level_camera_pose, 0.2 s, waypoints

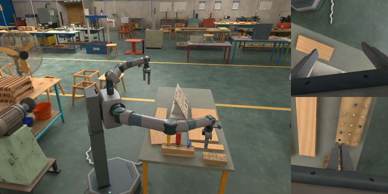R 487 1105 1320, 0 100 1, -16 1 -99, 6. L 2 862 2187, 0 100 0, -36 0 93, 128. Base. Camera 1220, -1 44 90, 100 1 0
R622776580500600501484501401006 L501715797500600500464500593128 B500500500

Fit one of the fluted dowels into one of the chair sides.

R618760583500600500484500401000 L500716797500600500464500593128
